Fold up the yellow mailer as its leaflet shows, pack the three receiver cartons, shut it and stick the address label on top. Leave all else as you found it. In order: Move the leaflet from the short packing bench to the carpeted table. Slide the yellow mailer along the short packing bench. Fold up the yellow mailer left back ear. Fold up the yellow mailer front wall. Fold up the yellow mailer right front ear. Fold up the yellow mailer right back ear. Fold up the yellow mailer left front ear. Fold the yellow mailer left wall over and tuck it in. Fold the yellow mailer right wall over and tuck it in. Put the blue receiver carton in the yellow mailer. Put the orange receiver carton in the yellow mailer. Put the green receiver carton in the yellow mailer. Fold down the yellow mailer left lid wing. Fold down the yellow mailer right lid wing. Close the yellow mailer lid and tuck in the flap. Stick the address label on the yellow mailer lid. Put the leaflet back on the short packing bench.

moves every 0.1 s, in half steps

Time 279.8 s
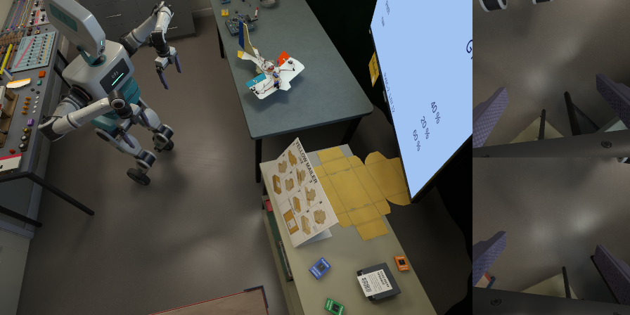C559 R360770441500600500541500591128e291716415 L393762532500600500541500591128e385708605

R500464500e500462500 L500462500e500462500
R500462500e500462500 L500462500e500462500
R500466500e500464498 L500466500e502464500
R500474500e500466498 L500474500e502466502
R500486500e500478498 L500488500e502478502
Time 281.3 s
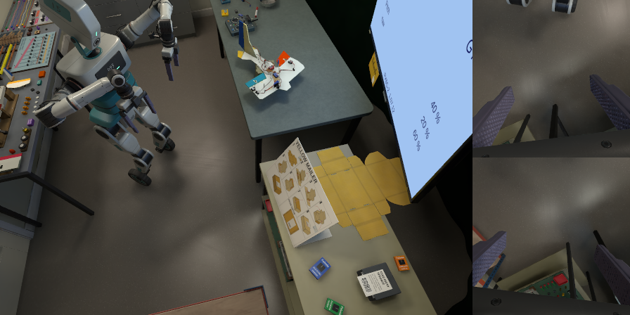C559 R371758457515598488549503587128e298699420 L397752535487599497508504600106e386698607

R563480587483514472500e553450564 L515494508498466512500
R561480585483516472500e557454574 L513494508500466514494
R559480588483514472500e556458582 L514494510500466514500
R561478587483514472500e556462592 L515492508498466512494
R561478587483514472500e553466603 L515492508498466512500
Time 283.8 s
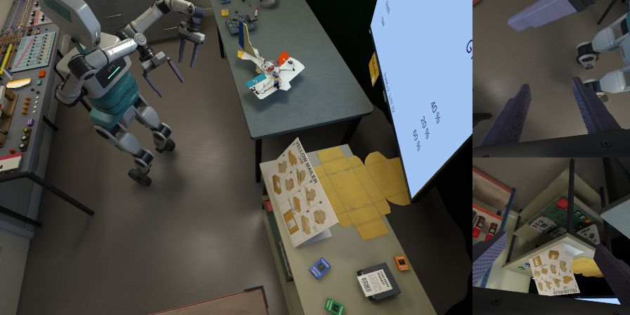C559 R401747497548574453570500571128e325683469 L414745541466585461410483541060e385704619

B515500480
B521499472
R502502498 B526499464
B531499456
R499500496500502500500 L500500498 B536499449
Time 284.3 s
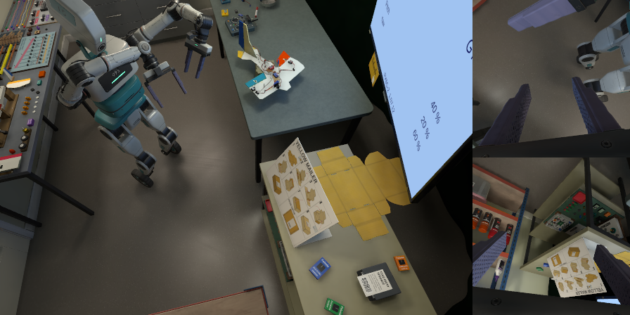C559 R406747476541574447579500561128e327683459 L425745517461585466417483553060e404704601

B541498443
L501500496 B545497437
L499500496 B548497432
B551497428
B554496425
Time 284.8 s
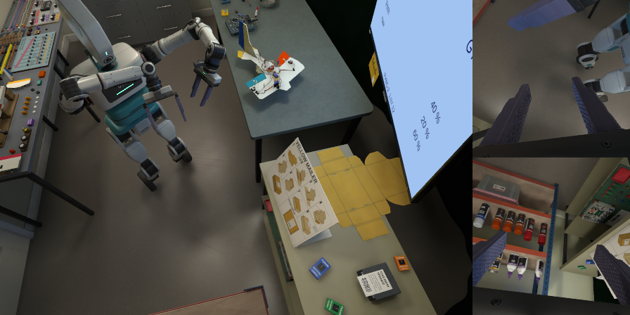C559 R407747433526574438592500539128e327683438 L436745468453585477433482572060e436704557

B556496422
B558495419
B558495418
B558496418
B558496419
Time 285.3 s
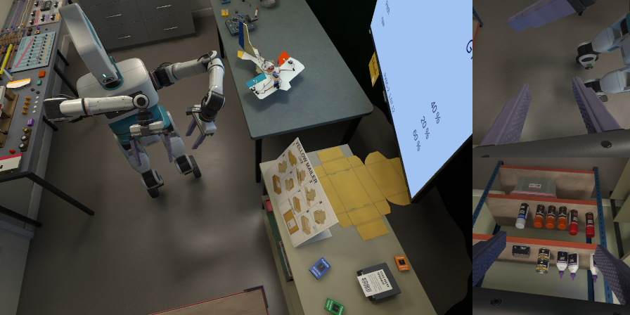C559 R394748383506574433600500509128e320683413 L432745408448585493458482589060e460704493

B557496420
B555496423
B553496426
B550496430
B546497434
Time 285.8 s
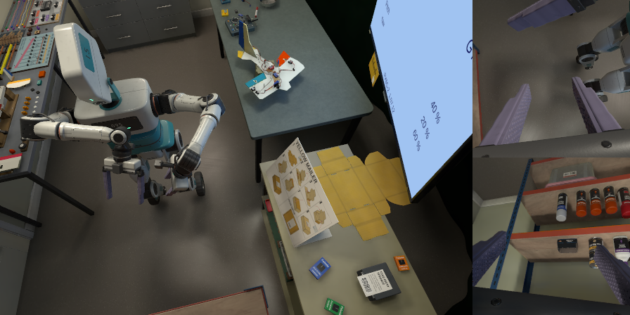C559 R369748342487574435598500480128e306683392 L413745355448585508485482597060e463704428

B543498440
B539498446
B534499453
B528499459
B523499467
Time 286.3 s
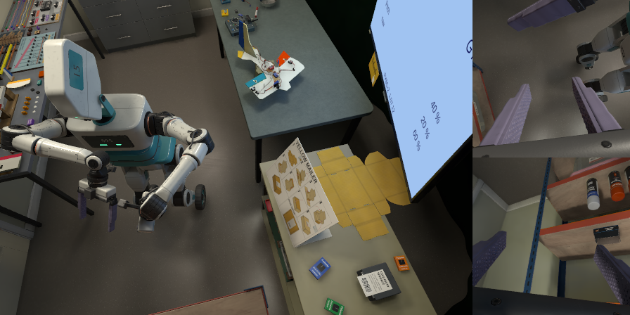C559 R347748321475574438593500463128e293683380 L392745325451585517503482598060e454704385

R502498502 L502498502 B518499475
B512500484
R502500502 L504500501 B506500492
B502500499
B502500506
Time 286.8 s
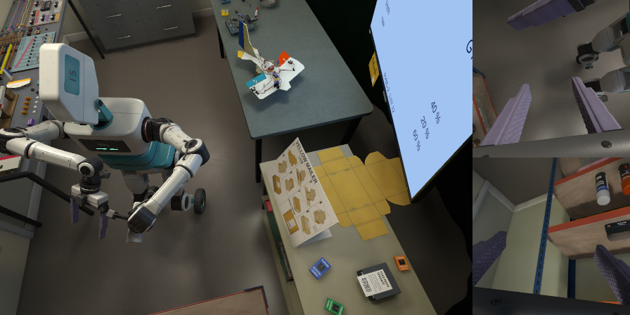C559 R342748316473574439591500459128e290683377 L388745319451585519507482598060e451704373

B506501512
B510501517
B513500522
R502500500500498500500 L500500500 B515500528
B518500533
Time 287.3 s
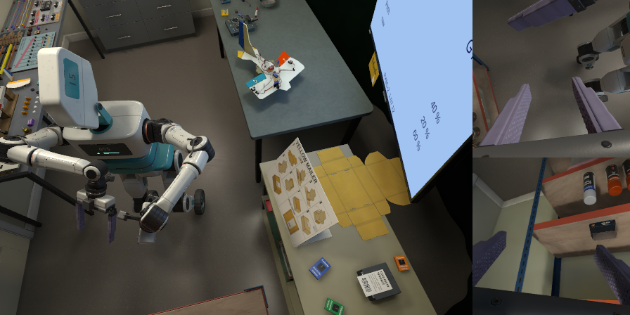C559 R353747310478574437595500467128e294683368 L398745317450585514499483598060e455704376

L502500502 B521501539
B524501544
B526501548
R502500500 B528501553
B531502557
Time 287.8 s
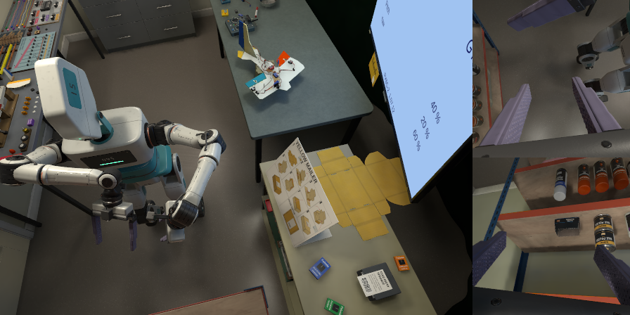C559 R377747300490574434599500485128e308683347 L420744315448585505481483597060e466704383

B533502561
B535502565
B537502569
B539503572
B540503575
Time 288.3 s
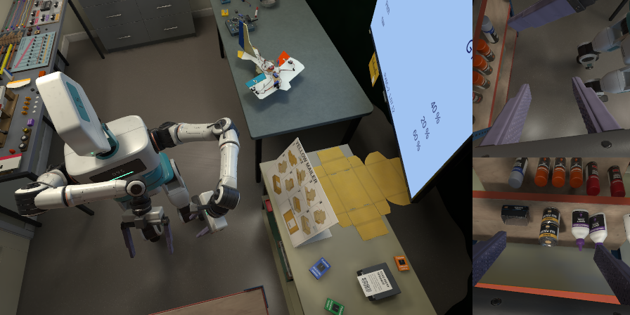C559 R414747293508574434599500511128e334683322 L451745319448585491456483588060e478704396

L502500502 B541503577
B542503580
R500500502 B544503582
B545503583
B545504584
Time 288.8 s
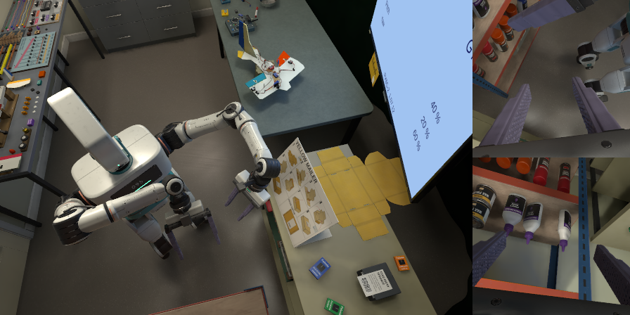C559 R458748298528574439591500541128e373683301 L486745334454585476431483571060e487704415

B545504584
B545504585
B545503585
B545503585
B545503584
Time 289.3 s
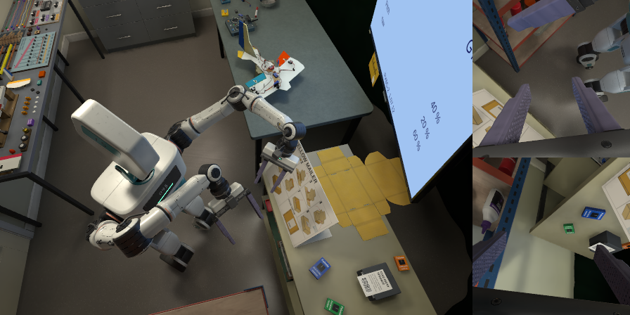C559 R500748317546574451573500568128e418683293 L515744360464585462412483545060e490704438

B545504583
B544504581
B543503579
B541503577
B539503574
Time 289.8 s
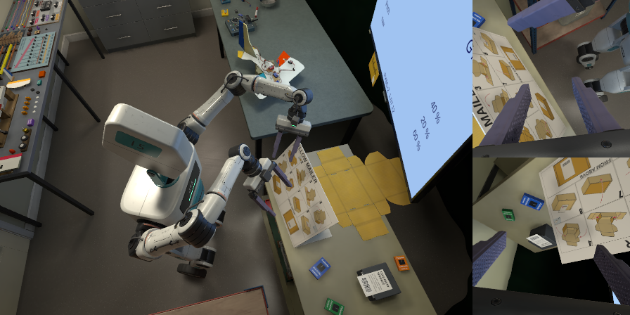C559 R532748347558574467549500587128e462683299 L534745392477585453403483517060e487704459

B538502571
B537502568
B535502565
B533502561
L500500500 B530502557
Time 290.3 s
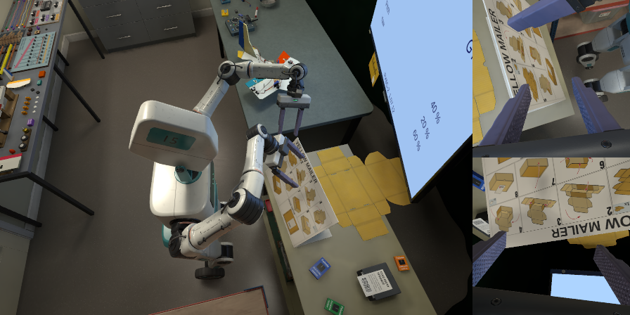C559 R551748377565574482526500596128e496683314 L541745422489585449402483492060e479704475

B528501553
R500500498 B525501548
B523501543
B520501537
B518500532
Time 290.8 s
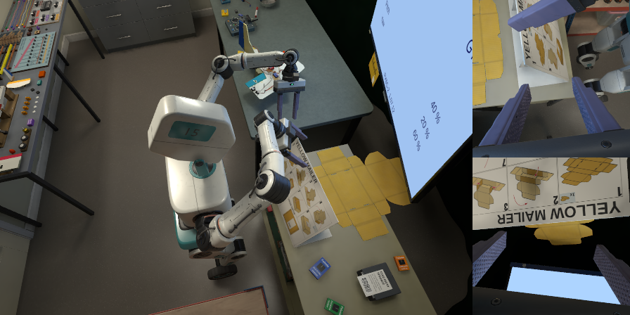C559 R559748400567574493510500600128e516683329 L542745442498585448405483476060e471704484

L500500498 B515500527
B512500522
B509500517
R500498498 L500500498 B506500511
B502500505
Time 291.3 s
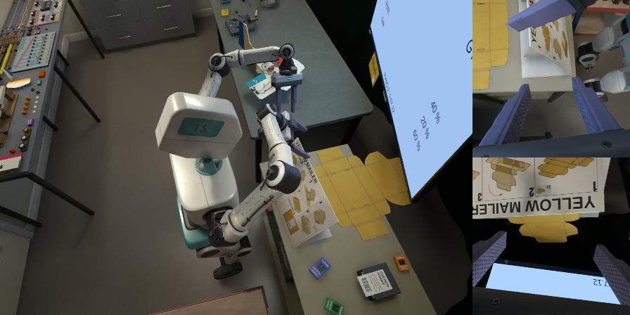C559 R561748409567574498503500600128e524683337 L541745450501585448406482470060e467704488

hold
hold
hold
hold
B501500498
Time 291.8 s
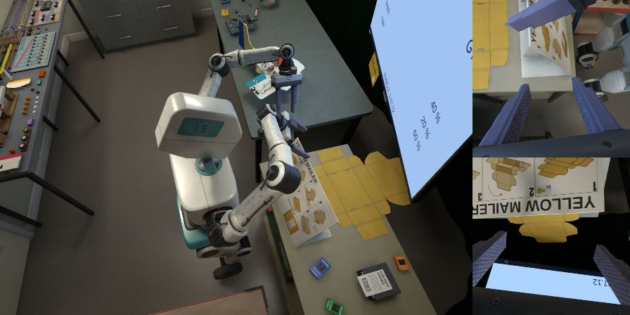C559 R561747409567574498503500600128e524683337 L541745449501585448406482470060e467704488

B505500486
B512500471
R504502497 L506502497 B515499463
B513499468
B507500484
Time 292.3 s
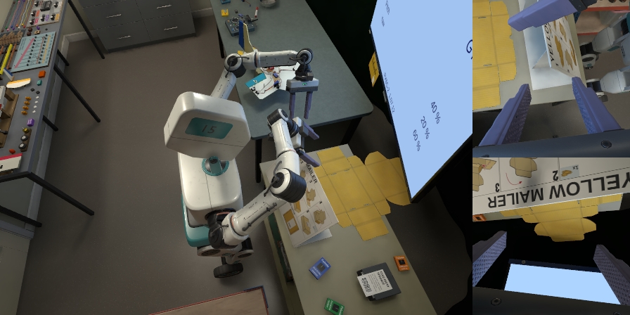C559 R571748397566574491513500599128e527683330 L556745440495585448404482479060e485704486

R494498503 L492496503
L495498505
hold
hold
hold
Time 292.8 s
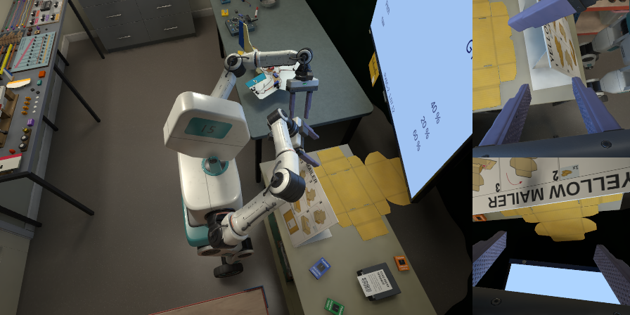C559 R570748398566574491513500599128e527683330 L555745441496585448404483479060e485704486

hold
R523504466499496506487 L514504459
R547508429500492512474 L527510417500498500500
R558510411500490514500 L533512395
R557508414498490514465 L532512397500496500500e539486463
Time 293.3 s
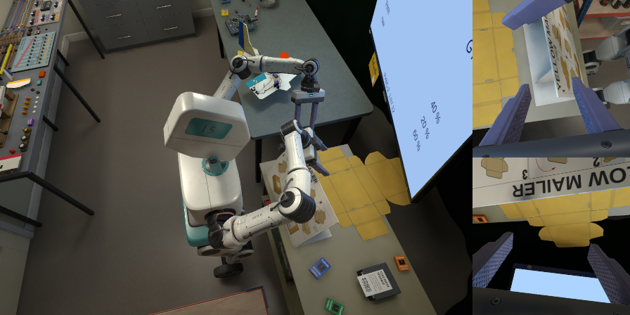C559 R580749384560580495507501600099e532685316 L560747423496585448404482478060e491703482

R553508418498490514500 L531512404e540484457
R553508418498490512493 L533512403500496498500e541488455
R555510416498490512500 L532512401e543492452
R555508418500490514494 L530510402e544494446
R553508418500492514500 L532510401498496500500e543496442
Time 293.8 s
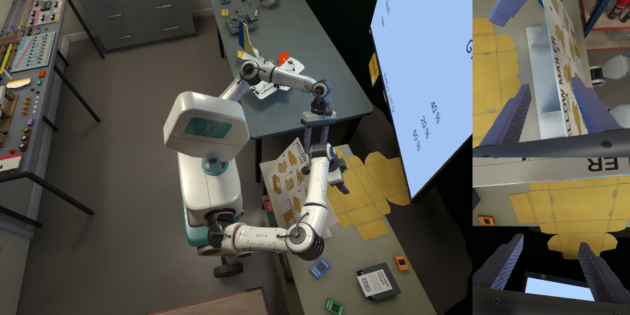C559 R595751361549587500497501600080e537692292 L569750396498586448405483476060e503700468

R553508418498492512494 L532512401e543498438
R555508418498490512500 L533512403500496498500e542500432
R555508418498490512496 L530512410e536504433
R553508416498490512500 L517508444
R553508418498490512500 L505500481
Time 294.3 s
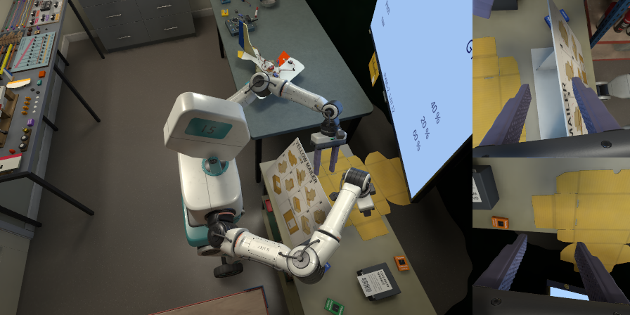C559 R609754338538593504487501599070e537700278 L575753375499586448405483474060e513700451

R554508420498490514500
R555506418498490512500
R555508416498490512500
R550508423498490512500
R531504454
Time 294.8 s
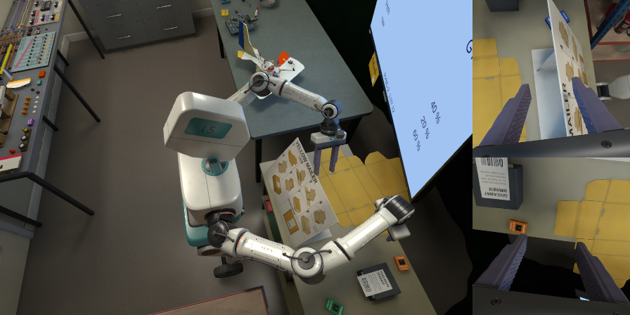C559 R623756316525597506478499598070e541707279 L575752375499585448405483473060e513700452

R510500486
R500498500
L500500500
L500506500498500502495
L485526496496500513500
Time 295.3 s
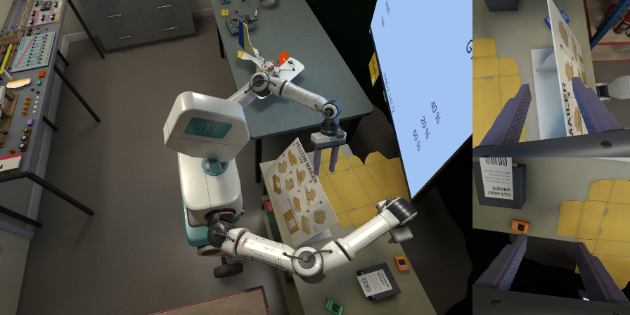C559 R623756316525597505478500598070e541708279 L575753375498585447405481474060e513700452

L470544493494500525489
L466556491491500530500
L468556491491498530484
L468556491493498530500
L470552491492500526500
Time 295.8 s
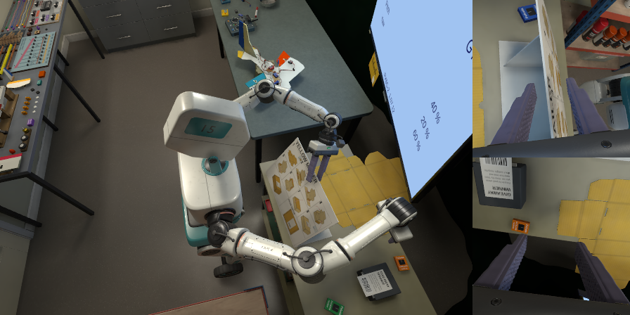C559 R623756316526597505478500598070e541708279 L566768373476577441415454475044e518711453

L483532495494500515500
L494510499
hold
L500500500502502500460
L502500502500500500460
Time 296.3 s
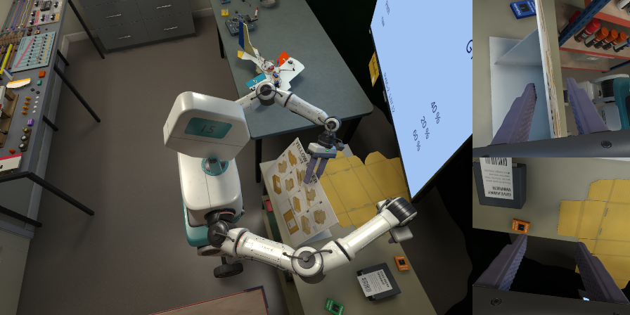C559 R623756316526597505478500598070e541708279 L564771373472575440417450476044e519715453

L500500500500500500460
hold
L500500500500500500460
hold
hold
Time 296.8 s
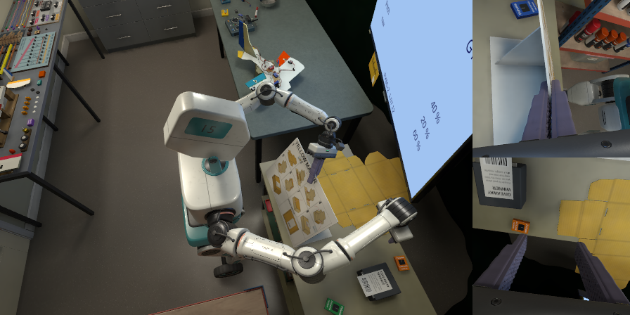C559 R623756316525597505478500598070e541708279 L564771373472575440417450476003e519715453

hold
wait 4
L498468502
L498442511500498500500e488468502
Re498492500 L497446529500490500500e478464524
L494468552500482500500
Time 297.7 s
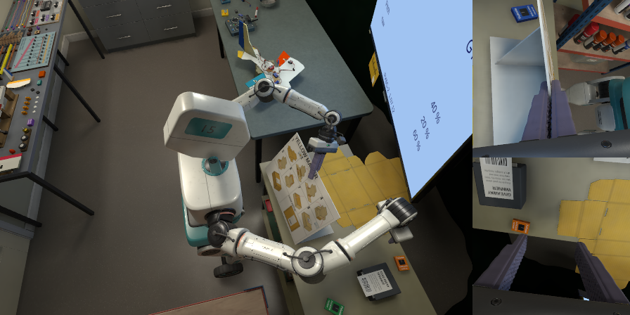C559 R623756316525597505478500598070e541707279 L564763376475575440417451473003e516710455

L492484576498476502500
L491494593498472502500
L490498597500472502500
L490498597500472502500e433496572
L489500595500470502500e429496564
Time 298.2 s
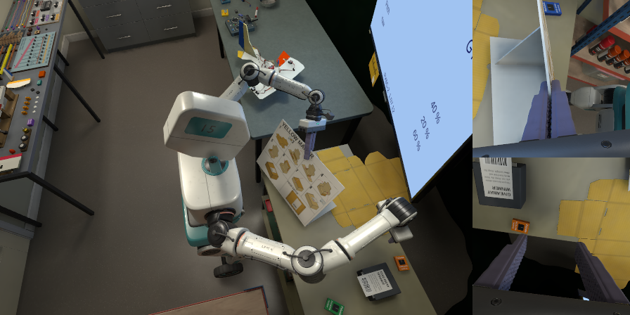C559 R623756316525597506478500598070e541707279 L562761400491575435427451453003e500707477

L490498597500470500500e429502560
L490498599500470502500e430508554
L490498599498470502500e431512548
L490500597498470502500e430512542
L490498597500470500500e433512535
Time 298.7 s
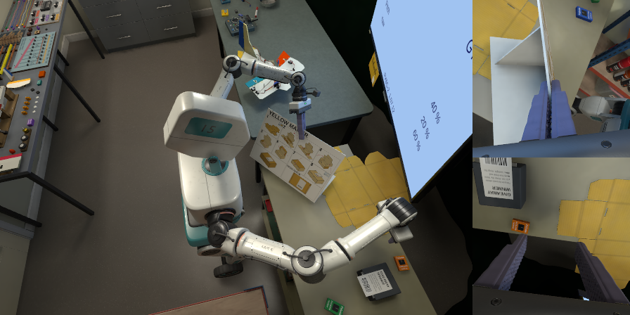C559 R623756316525597505478500598070e541707279 L559761427511575435444450434003e480710492

L490498599500470500500e434516531
L490498599498470500500
L492500599498470500500e442538528
L490500599500470500500
L490498599500470500500
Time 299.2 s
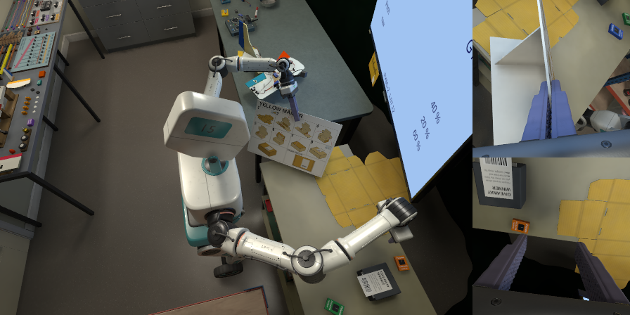C559 R623756316525597505478500598070e541707279 L557761454529575441466451420003e463717500

L490496599498468500500
L490498601498468500500
L490500601498470500500
L490498601500470500500
L490498601500468500500
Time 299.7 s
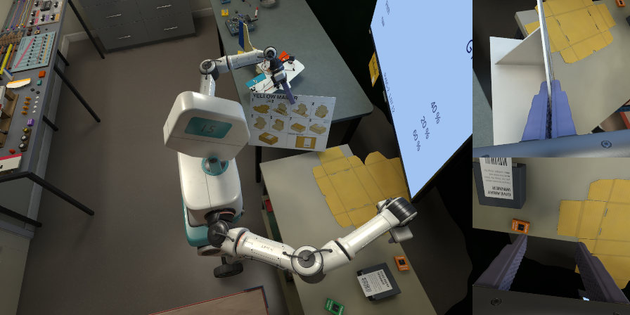C559 R623756316525597505478500598070e541707279 L555761482545575452491450414003e451724502

L490498601500468500500
L488498601498468500500
L488498601498468500500
L489500595500470498500
L493500558500482498500
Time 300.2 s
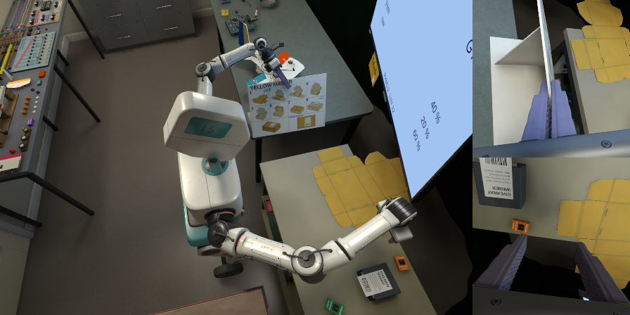C559 R623756316525597505478500598070e541707279 L552761509557575467517450415003e446728503

hold
L500496498
hold
hold
hold
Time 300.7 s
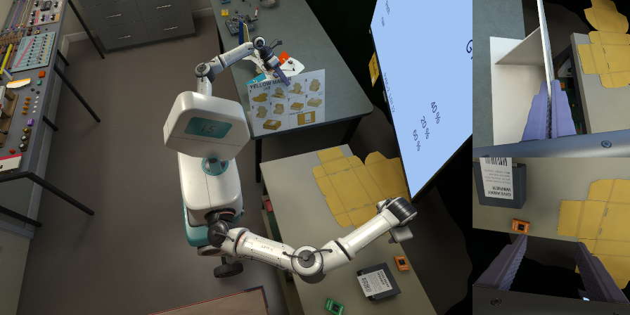C559 R623756316525597505478500598070e541707279 L552761512558575469519450415003e446728503

L498520512
L494542527
L491554534
L493552532
L493550521
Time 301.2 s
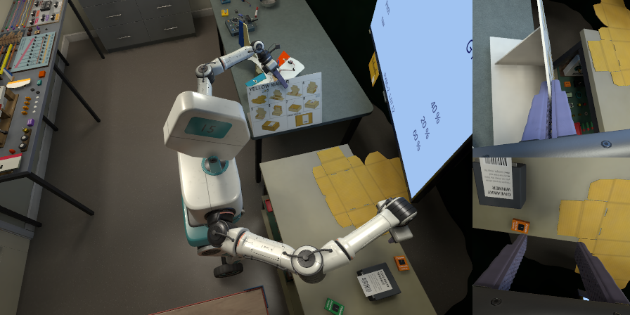C559 R623756316526597505478500598070e541707279 L550773519559575469518450415003e446730503

L496546511
L497532505
L498518500
hold
hold
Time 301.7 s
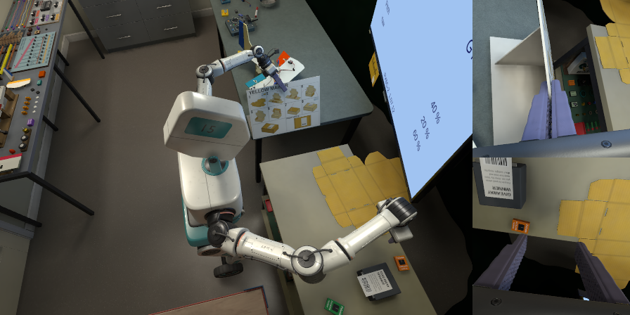C559 R623756316525597505478500598070e541707279 L550780520558575469519450415003e445732503

L500498500
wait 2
L500502500
L500506498
L500508498
L500508500
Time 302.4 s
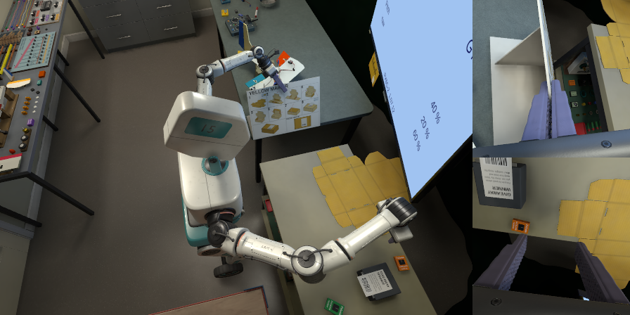C559 R623756316525597505478500598070e541707279 L550781520558575469519450415003e445732503

L500508500
L498510500
L500500500
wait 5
L500500500500500500540
L498500500500500500540
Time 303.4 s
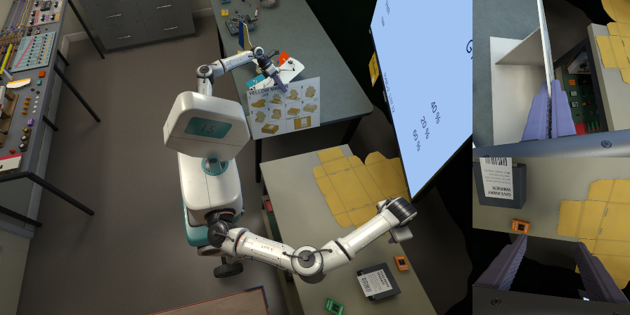C559 R623756316526597505478500598070e541707279 L550781520558575469519450415003e446732503

L498500500500500500540
L500500500500500500540
L500500500500500500531
hold
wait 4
L500498502
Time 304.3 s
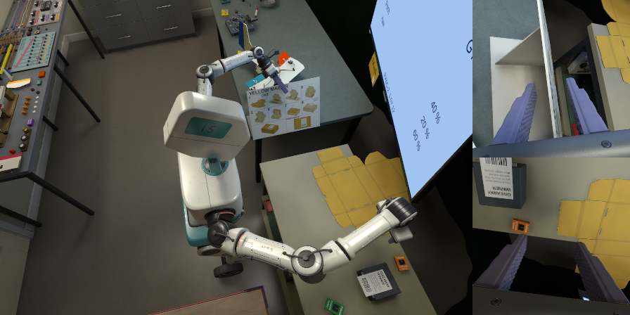C559 R623756316526597505478500598070e541707279 L550781520558575469519450415044e446732503

L496476513509500503500
L494452525519500505500
L493444530525500506500
L494450527530500507500
L494454525532500507500
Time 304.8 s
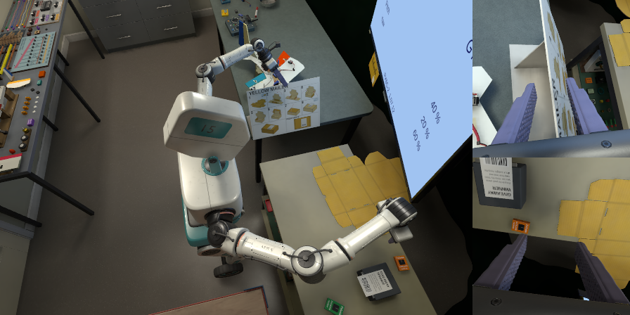C559 R623756316526597505478500598070e541707279 L548771526555582483520467408044e446730503

L494456523530500507500
L497472517519500505500
hold
hold
hold
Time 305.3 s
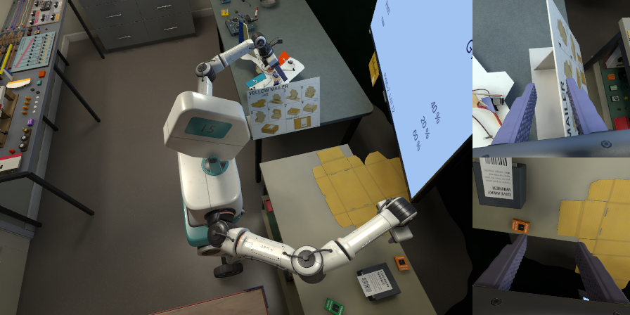C559 R623756316526597505478500598070e541707279 L548764529552585495521481404044e447728503

R495532533503492495482 L503488493500500500496
R491562566505486491466 L508480485498500502476
R489576579505484491500 L522500462500500510500
R489574581507482491460 L537532441499500516467
R489574581506482489462 L541554426499502520500e546474495
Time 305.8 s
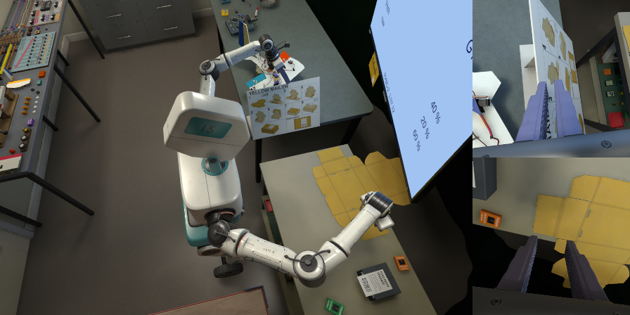C559 R621773334532594513465499594030e542712277 L553767520545589494523482404011e452725503

R489572579506484489475 L539562419500502522496
R487572579507484491500 L537562417498502523500
R489574579507482491493 L535564417498502523495
R489574579507482491500e513526520 L535564417498502523500
R486574577506482489493e517528528 L533564418498502523500
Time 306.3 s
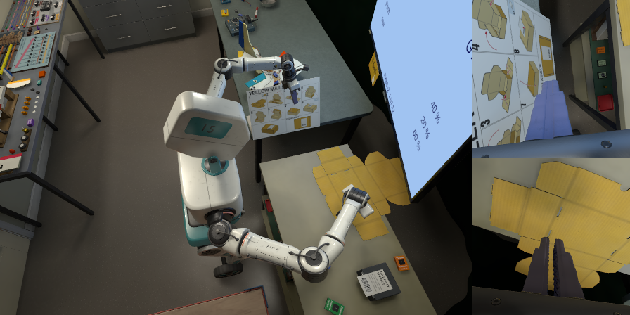C559 R618793356538590523451498587000e546720281 L563784497524597493524487404000e470719499

R487574579506482489500e517532532 L531564418500500522500
R489572579507484491500e519536539 L531564418500500522500
R489572579507484491500e517540542 L531564418498502523500
R489572579506482489500e515544544 L528560422498502523500
R488572577506482489500e511542545 L516536451
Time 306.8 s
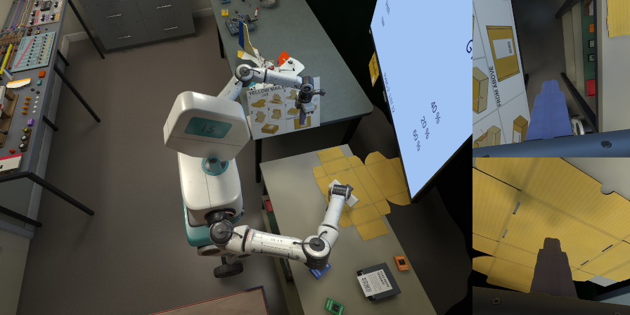C559 R615813378541584535437499577000e551730292 L571801475502600492526491404000e494720487

R487568571507484491500 L505510483501500504500e516498487
R491540546505490493500
L500498502
hold
hold
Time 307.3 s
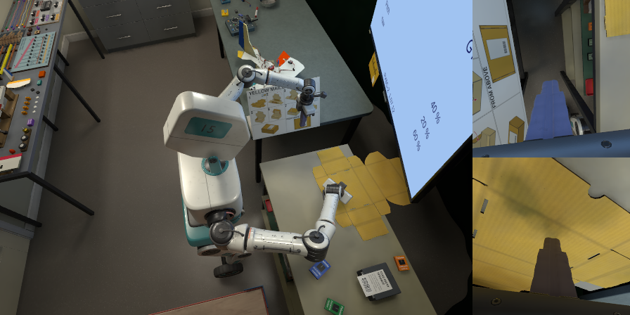C559 R614821385542582539432500573000e552736299 L571802474502600492526492404000e496720486

hold
hold
L500498502
hold
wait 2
R502512502
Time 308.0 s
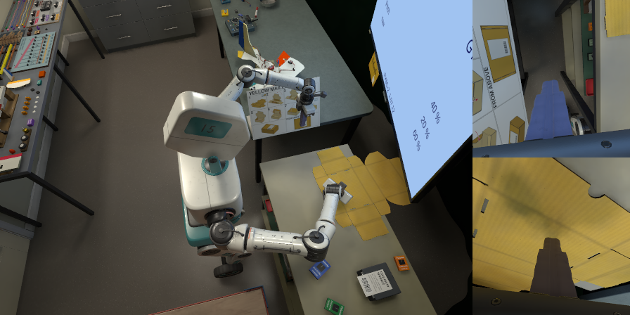C559 R614821385542582539432500574000e552736298 L571801475502600492526492404000e496720486

R503526504500502500500
R500532502
R494526501
R459516507
R419512513
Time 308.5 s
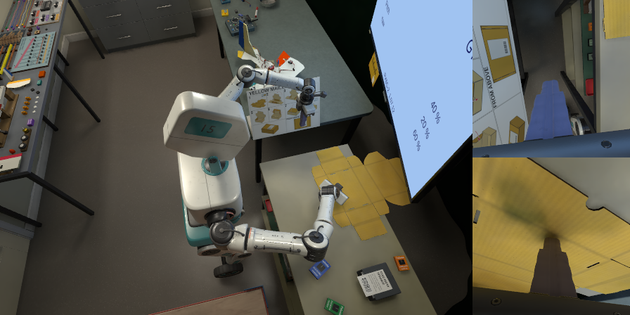C559 R609825387544581539433501574000e552738299 L571801475502600492526492404000e496720486

R399512517
R395512515
R395512515
R397512515
R399512515
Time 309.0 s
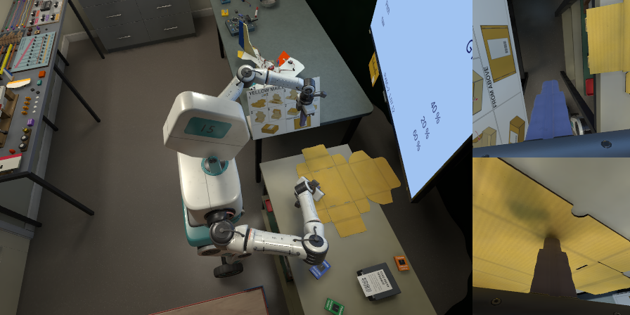C559 R583825392544581539433500574000e552739297 L571801475502600492526492404000e496720486

R399512515
R399512515
R399512515
R401512512
R399512515
